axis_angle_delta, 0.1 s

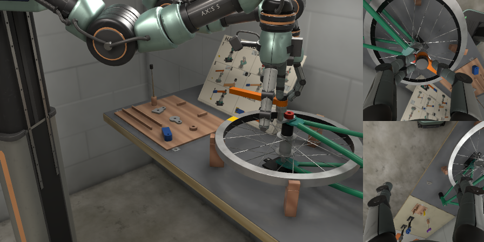R 619 -137 1159, 0 0 -100, 0 100 0, 126, tips 0 -75 146, 12 74 147, -12 74 147. L 619 193 1057, 0 0 -100, -99 -16 0, 32, tips 0 25 145, 12 -24 147, -12 -24 147. Base. Camera 681 -831 1461, -29 85 -44, 95 32 -2

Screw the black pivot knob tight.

right position: 0.0 0.0 0.0
left position: 0.1 -0.1 0.1; rotation: 0.01 -0.01 1.00 28.0; gripper: 3.2; thumb: 0.0 0.0 0.0; index: 0.0 0.0 0.0; middle: 0.0 0.0 0.0
base: 0.0 0.0 0.0
